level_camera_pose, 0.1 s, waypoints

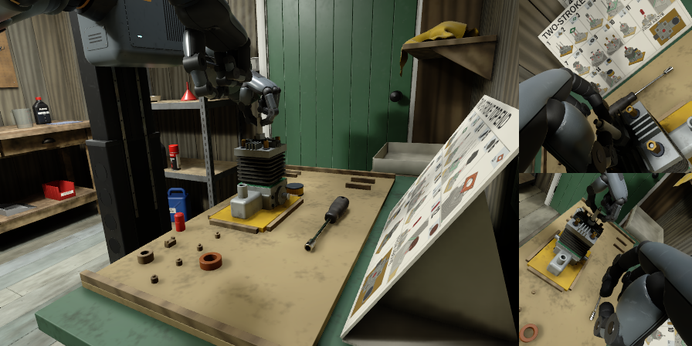R -61 16 470, 0 100 0, 49 0 87, 0, tips 17 35 107, 25 57 109, 6 44 75, -13 40 67. L 2 89 739, 4 100 -3, -85 5 53, 0, tips 17 -33 107, 25 -56 109, 6 -45 63, -14 -42 56. Base. Camera 301, -1 26 96, 100 5 0
R485504368500600500549500587000t500500500i500500500m500500500r500500500 L500522435504600497415505553000t500500500i500500500m500500500r500500500 B500500500

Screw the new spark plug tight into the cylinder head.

R485504368500600500550500587000t500501499i500501500 L500523435504600497415505553000t502494497i499507496r500501501
